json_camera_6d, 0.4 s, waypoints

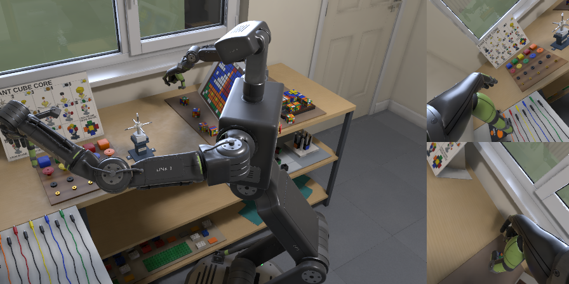R -192 -266 1986, -3 82 57, -88 -30 37, 29, tips 16 16 107, 16 78 108, 7 44 74, -10 40 66, -22 39 59. L -553 34 1217, -3 81 59, 49 52 -70, 96, tips 15 12 123, 21 -106 124, 4 -106 125, -13 -107 122, -28 -104 102. Base. Camera 1086, 3 -82 -58
{"right": {"position": [-0.192, -0.266, 1.986], "rotation": [-0.475, 0.491, -0.730, -0.879, -0.296, 0.373], "gripper": 0.029, "thumb": [0.016, 0.016, 0.107], "index": [0.016, 0.078, 0.108], "middle": [0.007, 0.044, 0.074], "ring": [-0.010, 0.040, 0.066], "little": [-0.022, 0.039, 0.059]}, "left": {"position": [-0.553, 0.034, 1.217], "rotation": [0.869, -0.269, 0.416, 0.494, 0.521, -0.696], "gripper": 0.096, "thumb": [0.015, 0.012, 0.123], "index": [0.021, -0.106, 0.124], "middle": [0.004, -0.106, 0.125], "ring": [-0.013, -0.107, 0.122], "little": [-0.028, -0.104, 0.102]}, "base": [0.000, 0.000, 0.000]}

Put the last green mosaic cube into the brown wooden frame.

{"right": {"position": [-0.147, -0.253, 2.108], "rotation": [-0.688, 0.402, -0.604, -0.725, -0.418, 0.548], "gripper": 0.030, "thumb": [0.016, 0.016, 0.107], "index": [0.016, 0.078, 0.108], "middle": [0.007, 0.044, 0.074], "ring": [-0.010, 0.040, 0.066], "little": [-0.021, 0.039, 0.059]}, "left": {"position": [-0.552, 0.034, 1.217], "rotation": [0.869, -0.268, 0.416, 0.494, 0.521, -0.696], "gripper": 0.096, "thumb": [0.015, 0.012, 0.123], "index": [0.021, -0.106, 0.124], "middle": [0.004, -0.106, 0.125], "ring": [-0.013, -0.107, 0.122], "little": [-0.028, -0.104, 0.102]}, "base": [0.000, 0.000, 0.000]}
